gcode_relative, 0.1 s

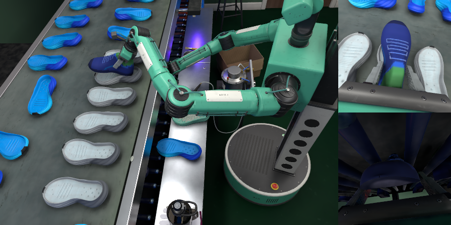R 841 -51 700, 70 20 -68, -28 96 0, 110. L 829 237 1142, 67 18 -72, 27 -96 1, 54. Base. Camera 151 981 1920, 32 -53 -78, -92 -38 -11

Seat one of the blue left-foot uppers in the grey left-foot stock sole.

T1 G91 G1 X1.1 Y0.1 Z-3.3 A0.0 B0.0 C0.0 S70.0
T2 G91 G1 X-6.7 Y-1.7 Z-1.8 A-0.3 B0.9 C0.0 S43.6
